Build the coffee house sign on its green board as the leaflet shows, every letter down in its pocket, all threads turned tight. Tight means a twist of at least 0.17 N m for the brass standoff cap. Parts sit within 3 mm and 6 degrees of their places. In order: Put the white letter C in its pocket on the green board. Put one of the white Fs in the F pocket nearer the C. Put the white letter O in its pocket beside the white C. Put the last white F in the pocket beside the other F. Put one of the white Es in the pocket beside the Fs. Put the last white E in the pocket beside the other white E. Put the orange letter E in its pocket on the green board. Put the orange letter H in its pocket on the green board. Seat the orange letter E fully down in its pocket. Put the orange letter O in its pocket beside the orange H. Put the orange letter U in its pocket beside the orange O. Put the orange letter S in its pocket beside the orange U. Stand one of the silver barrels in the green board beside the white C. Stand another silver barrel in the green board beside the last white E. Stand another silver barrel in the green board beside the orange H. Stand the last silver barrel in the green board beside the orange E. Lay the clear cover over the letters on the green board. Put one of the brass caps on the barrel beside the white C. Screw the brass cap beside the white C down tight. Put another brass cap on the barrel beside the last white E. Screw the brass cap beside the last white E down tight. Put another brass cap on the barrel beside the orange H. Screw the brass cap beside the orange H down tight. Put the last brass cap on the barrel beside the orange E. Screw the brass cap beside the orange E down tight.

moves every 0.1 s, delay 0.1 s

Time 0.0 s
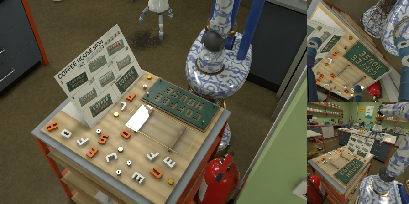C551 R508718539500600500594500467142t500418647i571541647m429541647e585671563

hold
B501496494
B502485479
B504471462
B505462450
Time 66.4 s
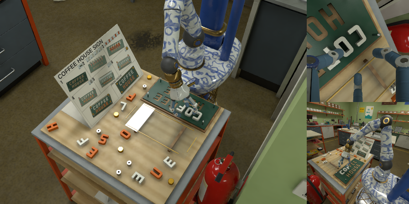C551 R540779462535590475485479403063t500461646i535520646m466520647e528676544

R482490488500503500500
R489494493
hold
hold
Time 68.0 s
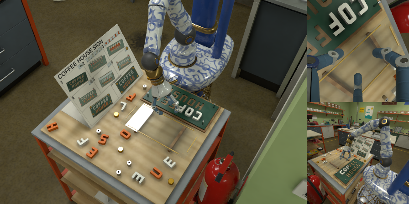C551 R521774461534590473481479404063t500461646i535520646m466520647e515678548

R492500497502504501500t500503500i497498500m503498500
R481501494503510501500t500509500i492496500m508495500
R470502490505516501500t500502499i496498499m504498499
R461502486506521502500t500512497i485491495m516491495
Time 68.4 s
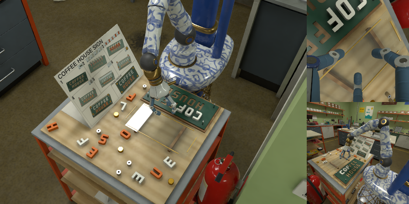C551 R517774460531591473474481405057t500464646i532518646m468518647e514678547

R453503483506526503500t500503500i498499500m503498500
R449503482506528504500i498499501m502499501
R447503482505529504500t500500501i499499501m501499501
R446503481504530504500t500512496i484491494m516491493
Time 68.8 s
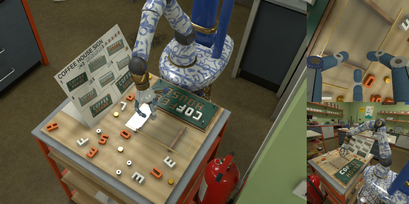C551 R497776453518595474442489419042t500470646i525515645m476514646e510682539

R446503481503530505500t500501500i498499500m502499500
R447504481501530505500i504503502m495503502
R447504482499531505500t500494503
R446503482498531505500
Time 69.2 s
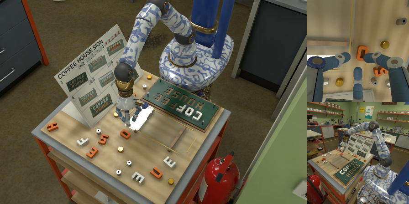C551 R473778445502597474413489452032t500474645i520512645m481511645e507689529

R446503481497530505500
R446504481496530504500
R446504481495530505500
R446504482494529505500
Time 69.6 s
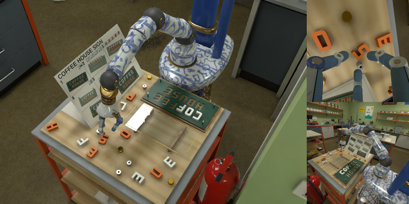C551 R450779437485596475402483495041t500471647i525515646m476514646e503699518

R451504483493526505500
R457505485493523505500
R469508488494517504500
R481509493496510503500
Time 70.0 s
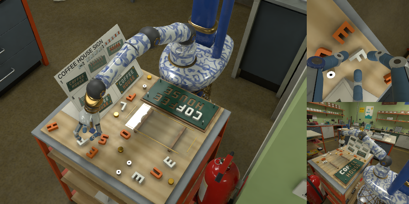C551 R428781429470592476408479535041t500471647i525515646m476514646e498715508

R491505497498505502500
R497501498
hold
hold
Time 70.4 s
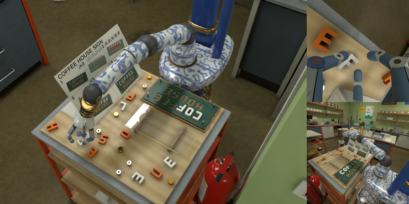C551 R423784427466591476413479544041t500471647i525515646m476514646e496721505

hold
hold
R500508505499500500500
R500516508
R500517506
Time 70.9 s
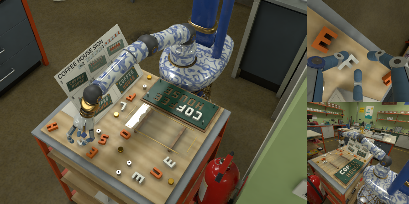C551 R423785428465591475413479544041t500471647i525515646m476514646e496720506

R500513502
R500508500
hold
hold
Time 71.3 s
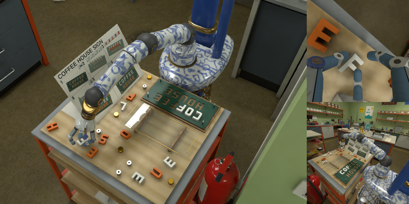C551 R423791429465590475413479544041t500471647i525515646m476514646e496720506

hold
Rt500508500m506496500
hold
hold
Rm503498500
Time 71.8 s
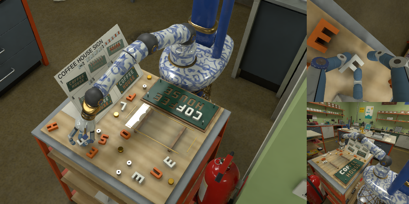C551 R423791429465590475413479544034t500477647i525515646m479512647e496720506

Rt500504499m505497499
Rt500505498m507496499
Rt500506497m508495498
Rt500506497m508493497
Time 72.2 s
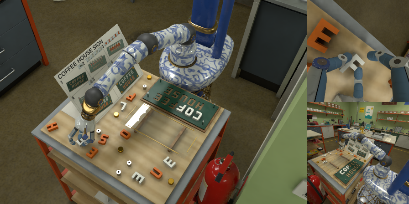C551 R423791429465590475413479544032t500479647i525515646m482512648e496720506

Rt500506497m507491496
Rm506489495
hold
hold
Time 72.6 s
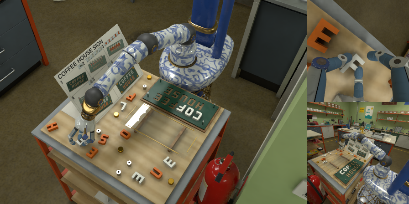C551 R423791429465590475413479544032t500478646i525515646m483512647e496720506

R501491500
R505482499500501500500
R519481495500504500500
R535487490501506499500
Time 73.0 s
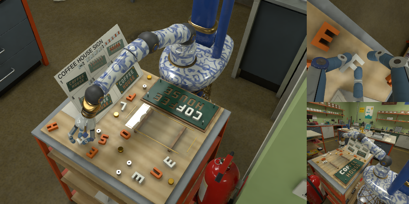C551 R425786429465590475414479546032t500478646i525515646m482511647e497718507

R546492485501508499500e527484492
R552497483501509500500
R556499482501509500500
R556500482501509499500
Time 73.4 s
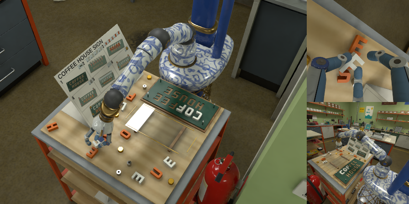C551 R446784423463591480420479556032t500478646i525515646m482511647e509711503

R555499481501509499500
R554500482502509500500
R549504484501509500500
R541507487501507500500
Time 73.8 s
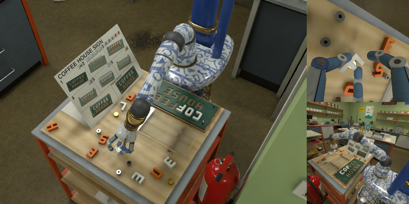C551 R470784415461591487428478566032t500478646i525515646m482511647e524710498

R525512493501504500500
R511515497500502500500
R503510499
hold
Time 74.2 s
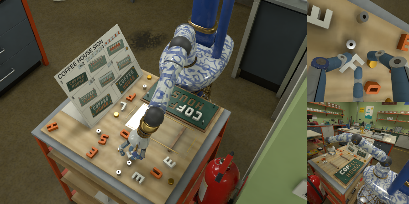C551 R479789412460591490432478570032t500478646i525515646m482511647e531713494

hold
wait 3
R500501501
R500503501499500500500
R500505501
